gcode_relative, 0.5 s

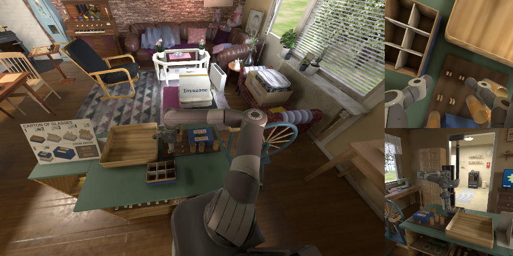R 574 136 139, 6 19 -98, 99 13 8, 61, tips 0 -43 176, 30 125 157, 0 41 178, -30 125 157. Base. Camera 32 133 917, 63 -20 -75, -29 -96 0

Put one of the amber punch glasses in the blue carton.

G91 G1 X38.4 Y-27.7 Z1.2 A3.0 B1.3 C-19.8 S62.1
